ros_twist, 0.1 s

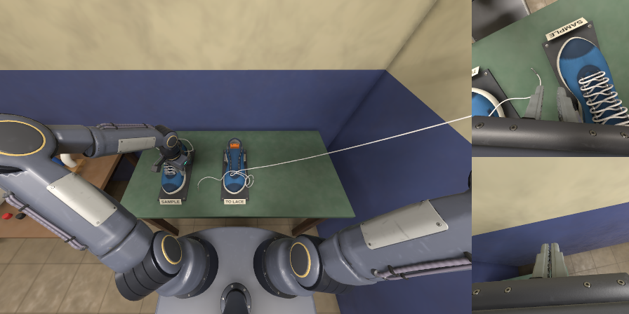R 340 -600 608, -9 -64 -77, -99 14 0, 3. L 414 252 184, -2 3 -100, 48 88 2, 20. Base. Head 0 54. Camera 46 -1 803, 59 0 -81, 0 -100 0

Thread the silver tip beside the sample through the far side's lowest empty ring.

right_twist: {linear: {x: 0.000, y: 0.000, z: 0.000}, angular: {x: 0.00, y: 0.00, z: 0.00}}
right_gripper: {position: 0.000}
left_twist: {linear: {x: 0.018, y: -0.061, z: -0.163}, angular: {x: -0.02, y: -0.02, z: 1.05}}
left_gripper: {position: 0.020}
cmd_vel: {linear: {x: 0.000, y: 0.000}, angular: {z: 0.00}}
head: {pan: 0.00, tilt: 0.00}
